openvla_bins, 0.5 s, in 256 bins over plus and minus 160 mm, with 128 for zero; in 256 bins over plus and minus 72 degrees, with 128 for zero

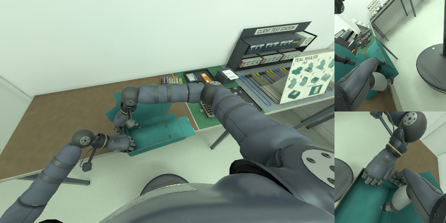R -187 90 570, 22 53 82, -95 30 6, 72, tips 15 3 125, 21 90 126, 4 90 125, -13 91 122, -28 92 108. L -207 208 588, 5 58 82, -98 19 -7, 4, tips 16 -48 121, 20 -67 125, 4 -66 124, -12 -65 120, -27 -84 110. Base. Head -15 54. Camera 1426, 0 -59 -81

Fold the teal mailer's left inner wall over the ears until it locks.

135 127 130 128 126 126 193 128 128 128 128 128 128 128 128 128 128 128 128 128 128 128 128 126 126 130 141 125 0 127 128 129 128 129 127 128 128 128 128 128 128 128 128 128 128 128 128 128 128
